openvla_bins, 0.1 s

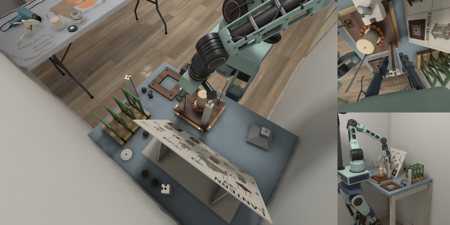R 60 -72 671, -17 29 94, -63 70 -33, 40. Base. Camera 698, -6 -46 -88

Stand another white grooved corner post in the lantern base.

128 125 123 128 128 128 74 128 128 128
